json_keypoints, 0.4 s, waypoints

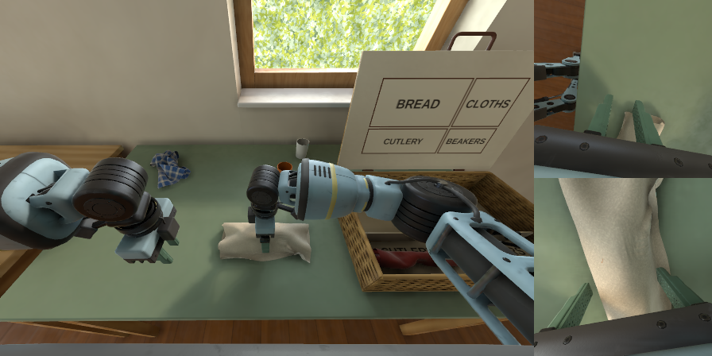R 456 5 31, -1 -1 -100, -100 -1 1, 94. L 360 222 129, 0 0 -100, 100 1 0, 30. Base. Head 0 45. Camera 188 0 531, 71 0 -70, 0 -100 0
{"right": {"points": [456.7, 5.5, 151.2, 513.2, 5.5, 30.8, 398.9, 4.3, 31.5]}, "left": {"points": [360.1, 221.3, 248.6, 385.0, 222.0, 128.5, 334.7, 221.3, 128.6]}, "base": [0.0, 0.0, 0.000], "head": [0.002, 0.782]}

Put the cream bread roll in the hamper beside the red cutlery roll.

{"right": {"points": [457.3, 4.7, 142.7, 513.9, 4.7, 22.4, 399.6, 3.5, 23.1]}, "base": [0.0, -0.1, 0.000], "head": [0.002, 0.784]}
